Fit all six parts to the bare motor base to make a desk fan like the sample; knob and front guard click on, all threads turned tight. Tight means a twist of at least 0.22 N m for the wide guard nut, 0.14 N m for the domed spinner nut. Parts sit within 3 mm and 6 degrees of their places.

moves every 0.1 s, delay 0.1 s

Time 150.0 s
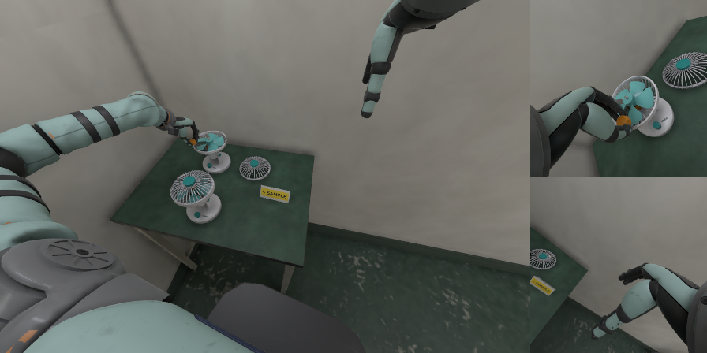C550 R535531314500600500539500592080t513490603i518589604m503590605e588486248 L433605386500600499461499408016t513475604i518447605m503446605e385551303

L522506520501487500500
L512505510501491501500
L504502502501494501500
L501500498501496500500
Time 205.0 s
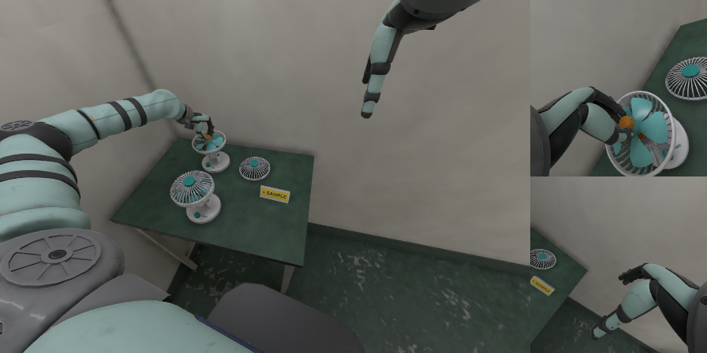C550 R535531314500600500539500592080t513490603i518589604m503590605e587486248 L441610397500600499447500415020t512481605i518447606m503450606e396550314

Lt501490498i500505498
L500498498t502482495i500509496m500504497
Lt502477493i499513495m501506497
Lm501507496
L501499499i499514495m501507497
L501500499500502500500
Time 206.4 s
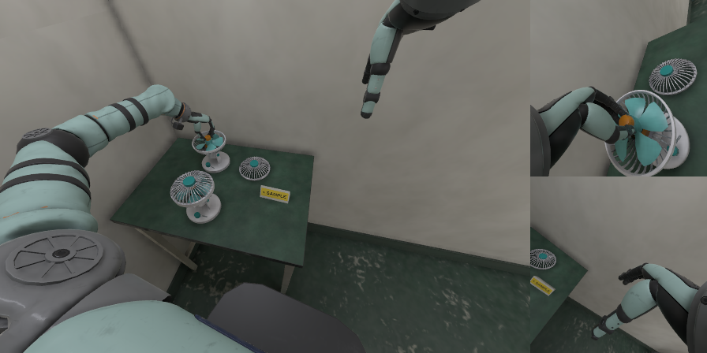C550 R535531314500600500539500592080t513490603i518589604m503590605e587486248 L441610397500600500421500438015t517478604i518448605m504452605e399556317

L501501498500506500500
Lt494479493m500505498
hold
hold
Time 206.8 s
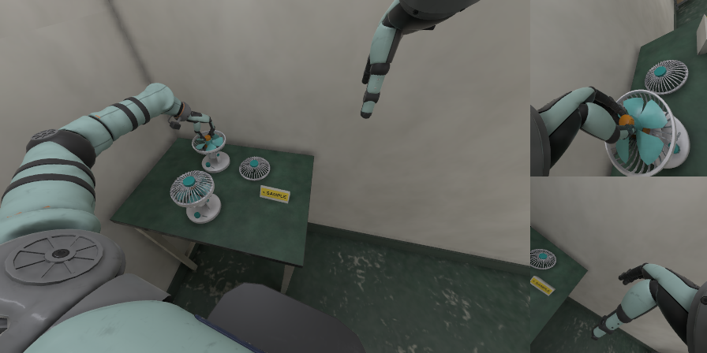C550 R535531314500600500539500592080t513490603i518589604m503590605e587486248 L441610397500600500417500445015t517478604i518448605m503453605e400557317

hold
Lt493479493
L500501499500500500500
L500501499500494500500t492479493
L500501499500488500500
L500501499500488500500
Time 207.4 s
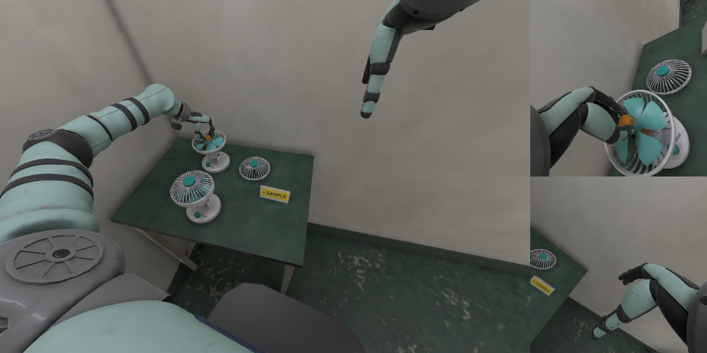C550 R535531314500600500539500592080t513490603i518589604m503590605e587486249 L441610398500600500421500439015t516478604i518448605m503453605e399557317

L500500499500490500500
L500500499499494500500
L500500500499497500500
hold
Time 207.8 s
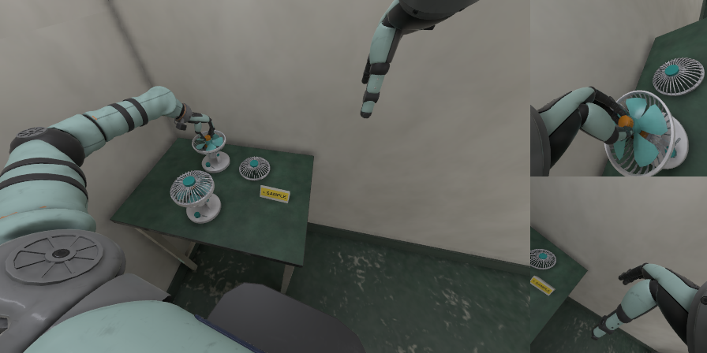C550 R535531314500600500539500592080t513490603i518589604m503590605e587486249 L441610397500600499429500430015t513478604i518449605m503452605e397555316

hold
L500499499501498500500t496484495i499510496m501504498
L500499499501496500500t499495499i500504499m500502500
L500498499500491500500t500501500i500499500m500499500
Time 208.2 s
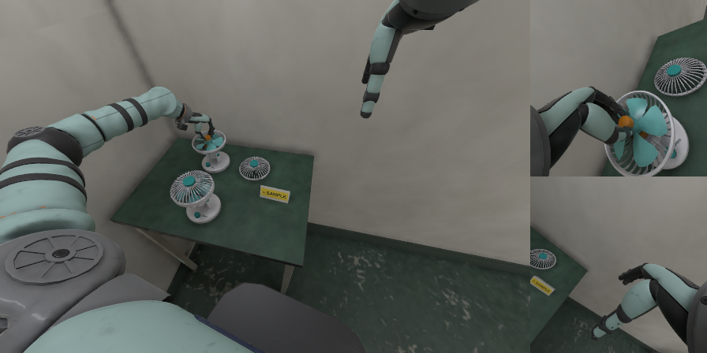C550 R535531314500600500539500592080t513490603i518589604m503590605e587486249 L441610397500600500431500427016t512478604i518449605m503451605e397554315

L500498498500486500500t500501500i500499500e498490500
L500497498500485501500t500501500i500498500m500498500
L501497498500485500500t500502500i500498500m500498500
L501497498501490500500t500505500i500494500m500493500
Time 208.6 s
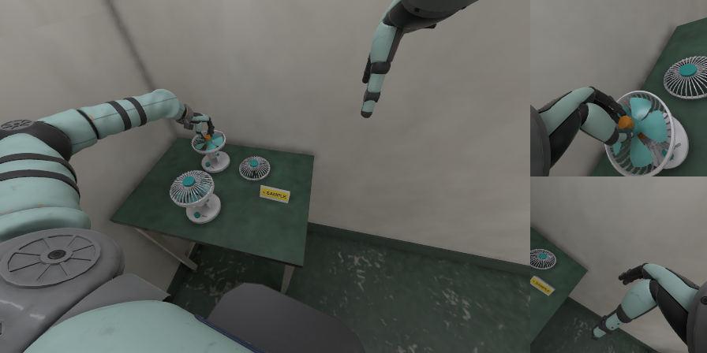C550 R535531314500600500539500592080t513490603i518589604m503590605e587486248 L441610397500600500447499415020t512481605i518446605m503449606e396550314

Li500494500m500489499
Lt500502500m500492500
Lt500498500
Lt501494500i500503500m501504500
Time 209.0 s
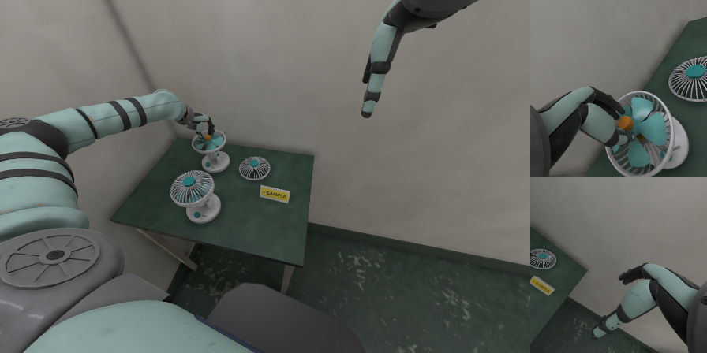C550 R535531314500600500539500592080t513490603i518589604m503590605e587486248 L441610397500600500452500412032t512484605i518441605m503440605e395549314

Lt500493500i500505500m501505500
Lt500494500i500505500m501506500
Lt500499500i500505500m500505500
Li500505500m500505500
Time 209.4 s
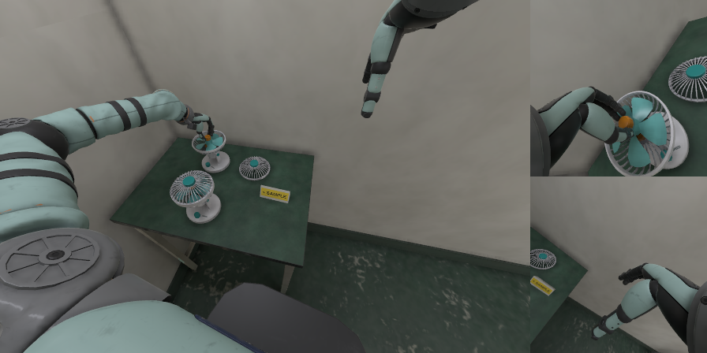C550 R535531314500600500539500592080t513490603i518589604m503590605e587486248 L441610397500600500452500412022t512479605i518445605m504445605e395549314

Li500506500m500505500
Li500501500m500505500
Lt501494499i499503499m500501499
L500498498t501486497i499508497m500502498
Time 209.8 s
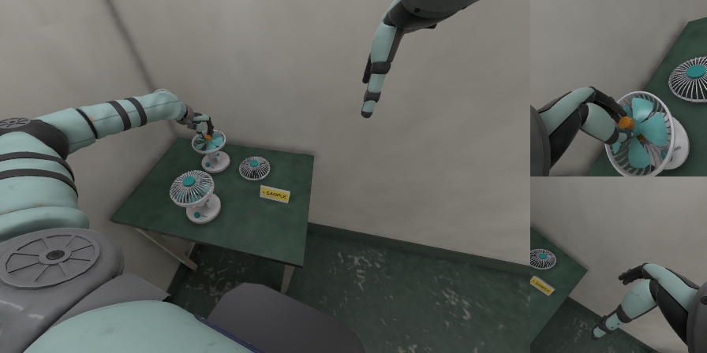C550 R535531314500600500539500592080t513490603i518589604m503590605e587486248 L441610397500600500452500412020t512481605i518448606m504449606e395549313

Lt502479494i499512495m500504497
Lt501484496i500510497
L500499499i499511496m500505498
L501500499500502500500
L501501498500510500500
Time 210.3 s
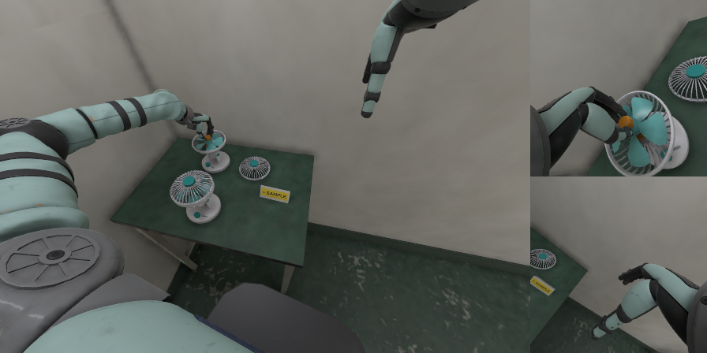C550 R535531314500600500539500592080t513490603i518589604m503590605e587486248 L441610397500600500452500412017t512478605i518448605m503449605e395549314

L500501498500518500500t502482495i500512496
L500502499500519500500t502480494i500513495m500505498
L500502499500517500500t501479493i499515495m501506498
L500502499500513500500
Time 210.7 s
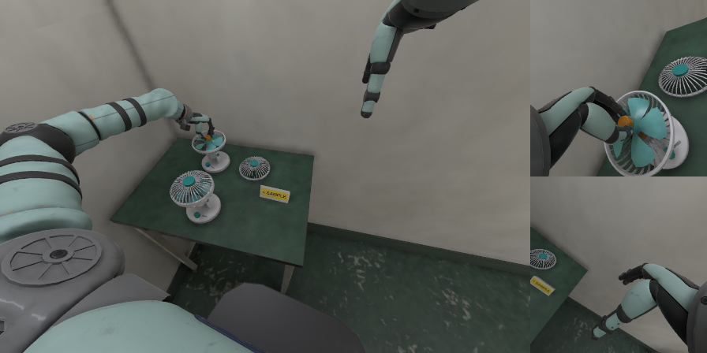C550 R535531314500600500539500592080t513490603i518589604m503590605e587486248 L441610397500600500435500424016t514478605i518449605m503450604e396552315

L501502499500510500500t499479493
L501501498499508500500t497480493i500515494
L500501499499505500500
L501502499500503501500
